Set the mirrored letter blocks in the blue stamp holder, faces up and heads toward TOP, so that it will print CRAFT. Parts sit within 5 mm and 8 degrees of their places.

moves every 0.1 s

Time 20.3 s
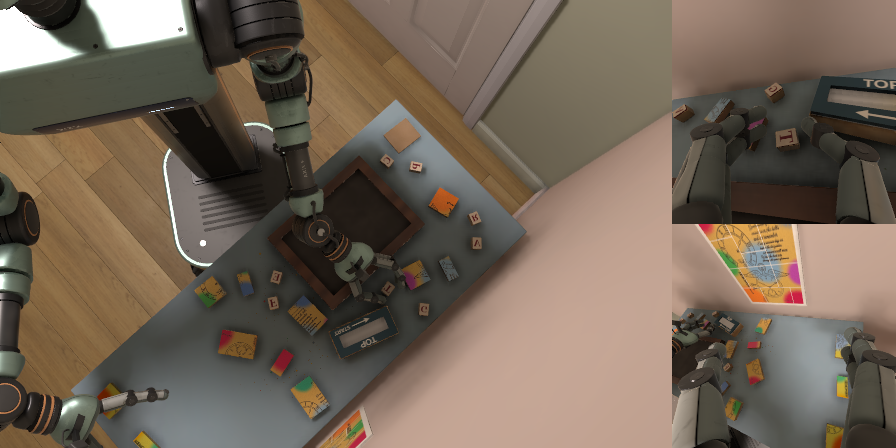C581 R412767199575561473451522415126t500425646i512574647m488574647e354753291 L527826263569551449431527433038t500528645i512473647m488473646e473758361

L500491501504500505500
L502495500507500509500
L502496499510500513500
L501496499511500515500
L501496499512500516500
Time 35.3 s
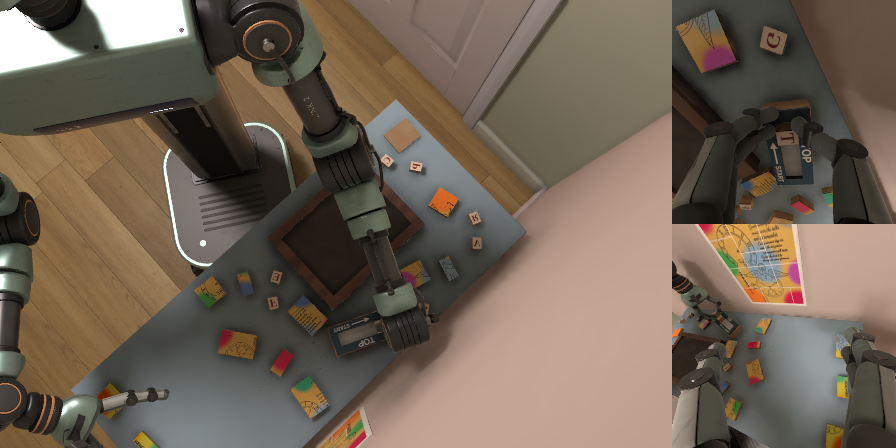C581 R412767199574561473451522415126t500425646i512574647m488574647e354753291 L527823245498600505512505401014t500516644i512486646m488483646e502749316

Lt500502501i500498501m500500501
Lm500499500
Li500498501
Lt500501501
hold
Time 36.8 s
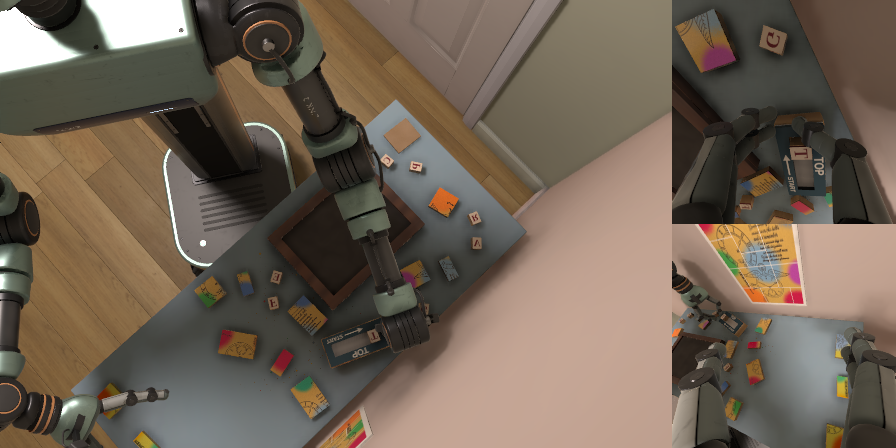C581 R412767200574561473451522415126t500425646i512574647m488574647e354753291 L527823245498600505512505401017t500517646i512484647m488483646e502749316

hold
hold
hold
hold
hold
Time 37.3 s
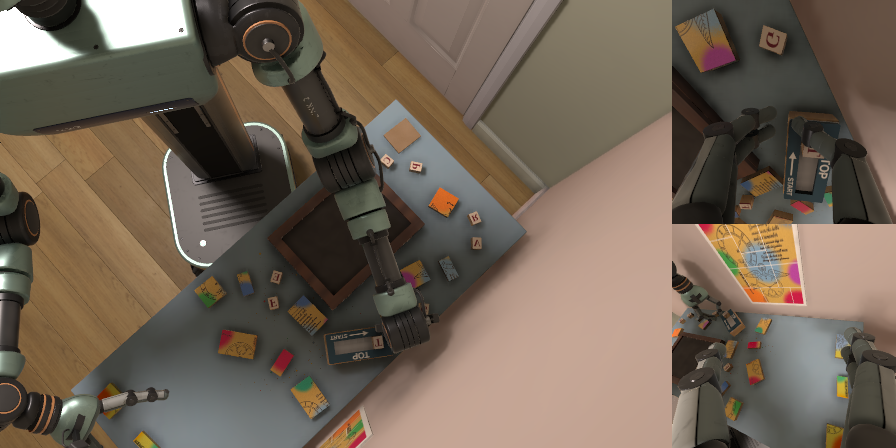C581 R412767200574561473451522415126t500425646i512574647m488574647e354753291 L527823244498600505512505401016t500517645i512484647m488483646e502748315

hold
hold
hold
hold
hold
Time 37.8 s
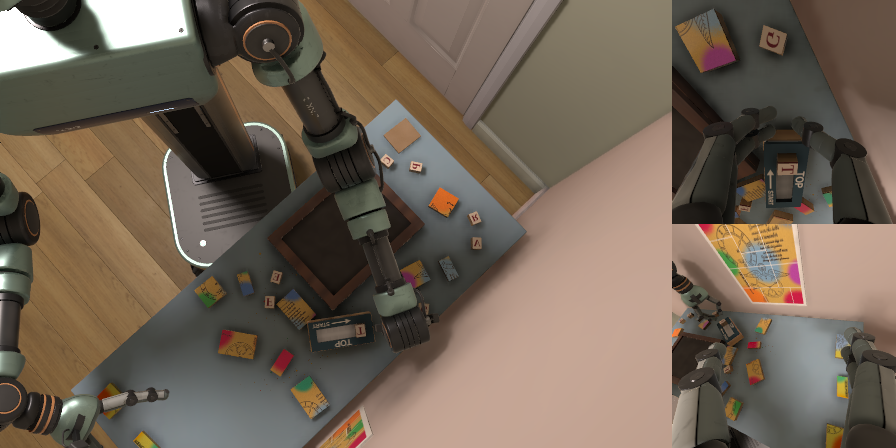C581 R412767199574561473451522415126t500425646i512574647m488574647e354753291 L527823245498600505512505401016t500517646i512484647m488483646e502748315

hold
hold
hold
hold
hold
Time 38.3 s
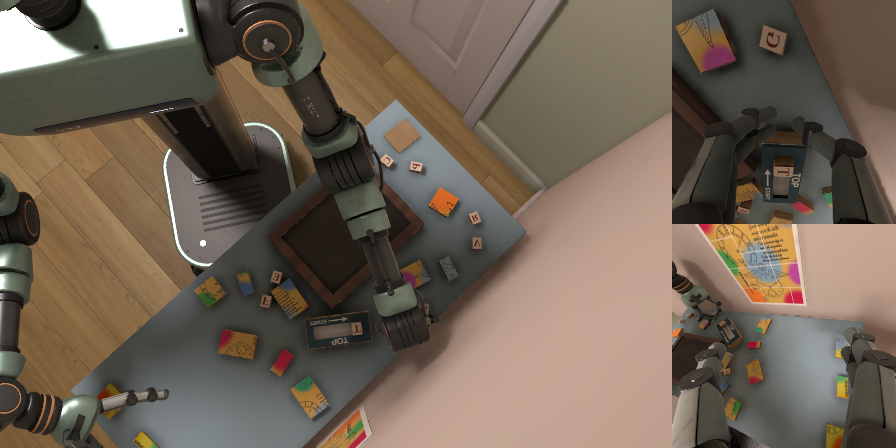C581 R412767200574561473451522415126t500425646i512574647m488574647e354753291 L527823245498600505512505401016t500517646i512484647m488483646e502749316

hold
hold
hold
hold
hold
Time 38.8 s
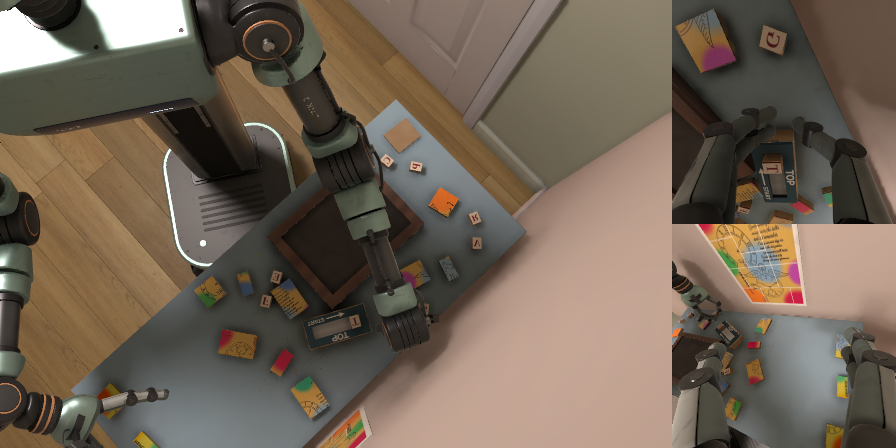C581 R412767200574561473451522415126t500425646i512574647m488574647e354753291 L527823245498600505512505401016t500517646i512484647m488483646e502748316

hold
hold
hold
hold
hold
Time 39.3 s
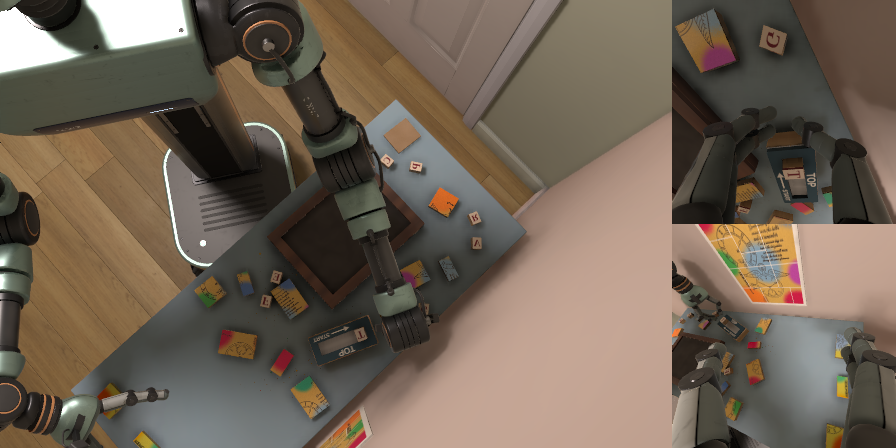C581 R412767200574561473451522415126t500425646i512574647m488574647e354753291 L527823245498600505512505401016t500517646i512484647m488483646e502748315

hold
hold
R502502510499498500500t500508500i500492500m500492500 L499493501t500509500i500491500m500492500
R504507519497495501500t500512500i500488500m500488500 L499486502t500512500i500488500m500489500
R506518527496492501500t500511500i500489500m500489500 L497479505500502500500
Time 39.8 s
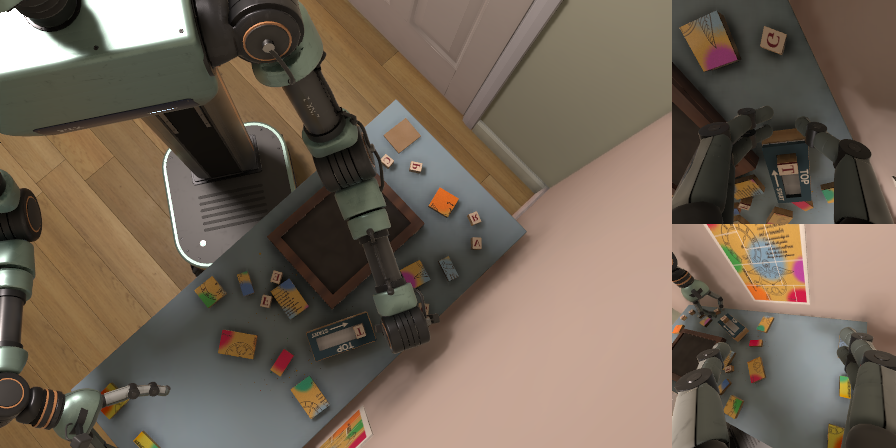C581 R413769203575561474454520413117t500432646i512566647m488566647e354754294 L527820244498600505512505401029t500524646i512478647m488478646e502749316

R507529531496490501500t500501500i500501500m500501500 L494475508500504500500
R507538532496490500500t500502501i500499501m500499501 L487476515500506500500
R507543532495490500500t500500499i500498499m500498499 L481478521500508500500
R507545532495490501500t500502499i500497499m500497499 L477484525500509500500
R507546532495489501500t500502499i500498499m500498499 L476488525500509501500
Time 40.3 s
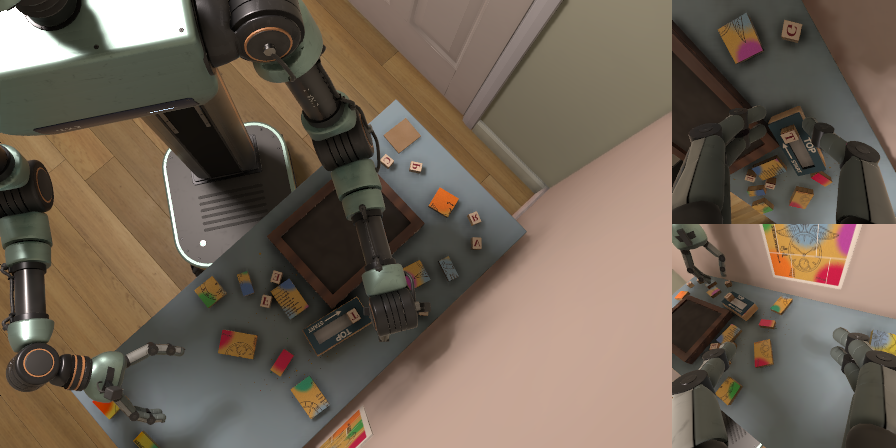C581 R418789219578560483471512405107t500437646i512561647m488561647e357758308 L520809253499600504501504400040t500529646i512472647m488472646e501753328

R507545531495490500500t500504500i500499500m500499500 L480493521501508501500
R507545530495490500500t500501500 L486496515501506500500
R507540527495490500500t500501501i500497501m500497501 L492498508
R505532522495490500500t500499500i500499500m500499500
R504523517496492500500i500501500m500501500
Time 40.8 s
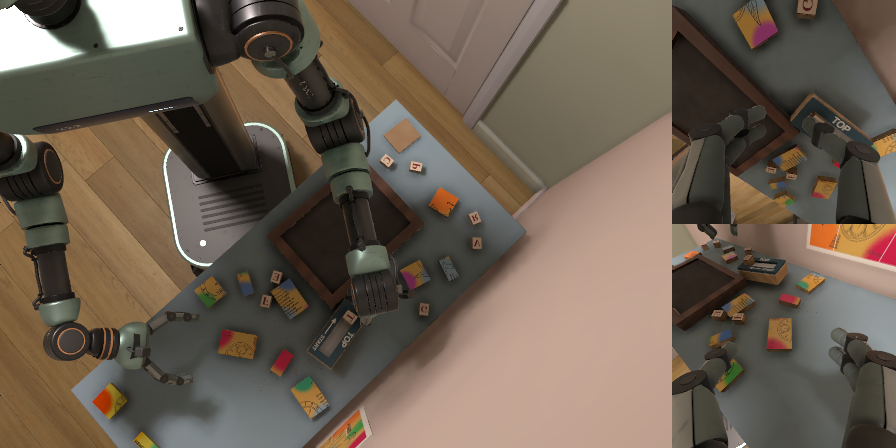C581 R422811234580559493489503401103t500439646i512559647m488559647e360759315 L514807260499600505492505400040t500529646i512472647m488472646e498755334

R503514512497494499500 L500499501
R501505506i500501500m500501500
R499501503
R499499501500499501500
hold
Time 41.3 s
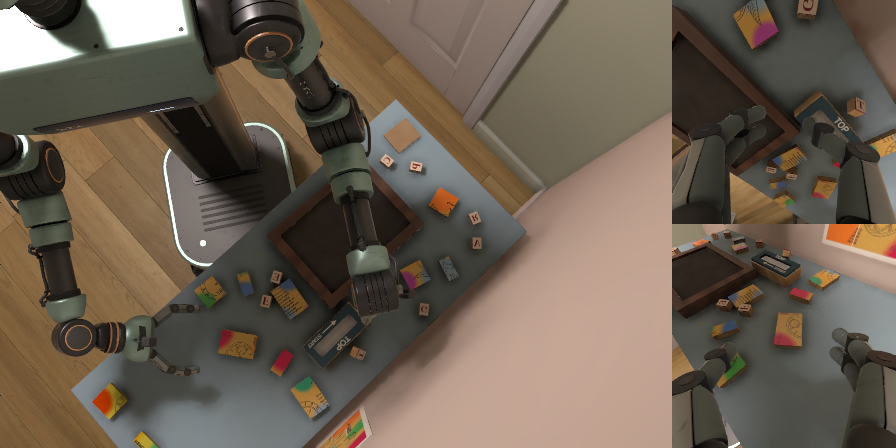C581 R423815237581559496495500400105t500438646i512560647m488560647e360759315 L514807260499600505492505400040t500529646i512472647m488472646e498755334

R500499500500500500500
hold
R499499501 B502501505
B507503517
B514505532
